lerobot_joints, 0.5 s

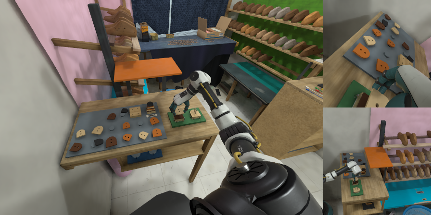R joints 27 46 84 80 -99 -65, 458 -415 82, 0 0 -100, 33 94 0, 48, tips 14 15 124, 24 78 125, 7 78 125, -10 43 56, -22 42 51. Torso joints 457. Base. Head -31 44. Camera 62 -49 624, 62 -38 -69, -52 -85 0
{"j1.pos": 26.9, "j2.pos": 45.8, "j3.pos": 83.9, "j4.pos": 79.9, "j5.pos": -99.3, "j6.pos": -65.0, "grip.pos": 50, "thumb_x.pos": 14.5, "thumb_y.pos": 15.3, "thumb_z.pos": 124.3, "index_x.pos": 23.7, "index_y.pos": 77.9, "index_z.pos": 125.3, "middle_x.pos": 6.8, "middle_y.pos": 77.8, "middle_z.pos": 125.5, "ring_x.pos": -10.3, "ring_y.pos": 43.2, "ring_z.pos": 55.6, "little_x.pos": -21.8, "little_y.pos": 41.6, "little_z.pos": 50.7, "t1.pos": 457.1, "forward.pos": 0.0, "left.pos": 0.0, "turn_left.pos": 0.0, "pan.pos": -31.5, "tilt.pos": 43.5}

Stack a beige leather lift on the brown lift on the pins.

{"j1.pos": 26.4, "j2.pos": 45.7, "j3.pos": 83.7, "j4.pos": 79.7, "j5.pos": -98.8, "j6.pos": -65.4, "grip.pos": 34, "thumb_x.pos": 15.1, "thumb_y.pos": 27.3, "thumb_z.pos": 122.6, "index_x.pos": 23.5, "index_y.pos": 71.5, "index_z.pos": 124.7, "middle_x.pos": 6.6, "middle_y.pos": 72.1, "middle_z.pos": 124.4, "ring_x.pos": -10.6, "ring_y.pos": 43.5, "ring_z.pos": 55.4, "little_x.pos": -21.4, "little_y.pos": 41.6, "little_z.pos": 50.7, "t1.pos": 457.1, "forward.pos": 0.0, "left.pos": 0.0, "turn_left.pos": 0.0, "pan.pos": -31.4, "tilt.pos": 43.5}
